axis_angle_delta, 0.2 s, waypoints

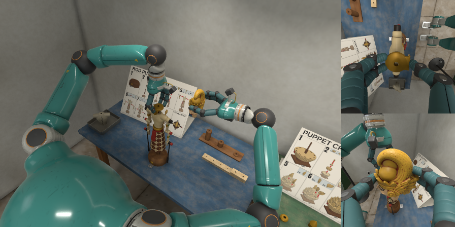R 528 -94 437, -1 98 -21, 100 1 0, 71, tips 0 -49 145, 12 33 147, -12 45 147. L 467 59 367, 3 -2 -100, -100 0 -3, 39, tips 0 29 145, 12 -28 146, -12 -28 147. Base. Camera -80 -380 991, 60 41 -69, 60 -80 4

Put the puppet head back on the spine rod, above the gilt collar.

right position: 0.0 0.0 0.0; gripper: 5.6; thumb: 0.0 1.7 -0.1; index: 0.0 -1.5 -0.3; middle: 0.0 -1.5 -0.1
left position: 0.1 0.1 -0.2; rotation: 0.43 -0.52 0.74 0.4; gripper: 2.5; thumb: 0.0 -1.5 -0.4; index: 0.0 1.2 -0.3; middle: 0.0 1.4 -0.3
base: 0.0 0.0 0.0
